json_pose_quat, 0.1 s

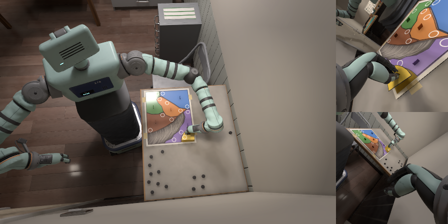R 401 -197 283, 0 1 -100, 27 96 0, 15, tips 13 25 105, 18 53 105, 3 54 105. L 431 426 52, 0 0 -100, 28 96 0, 0, tips 13 -32 104, 18 -44 105, 3 -46 105. Base. Camera 648 151 1137, -33 17 -93, 36 93 4
{"right": {"position": [0.401, -0.197, 0.283], "rotation": [0.002, -0.135, -0.991, -0.002], "gripper": 0.015, "thumb": [0.013, 0.025, 0.105], "index": [0.018, 0.053, 0.105], "middle": [0.003, 0.054, 0.105]}, "left": {"position": [0.431, 0.426, 0.052], "rotation": [0.002, 0.139, 0.990, 0.001], "gripper": 0.000, "thumb": [0.013, -0.032, 0.104], "index": [0.018, -0.044, 0.105], "middle": [0.003, -0.046, 0.105]}, "base": [0.000, 0.000, 0.000]}

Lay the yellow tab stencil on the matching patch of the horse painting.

{"right": {"thumb": [0.013, 0.026, 0.104]}, "left": {"position": [0.431, 0.427, 0.044], "rotation": [-0.011, 0.122, 0.992, -0.011], "thumb": [0.014, -0.036, 0.102], "index": [0.018, -0.041, 0.104], "middle": [0.003, -0.045, 0.104]}}
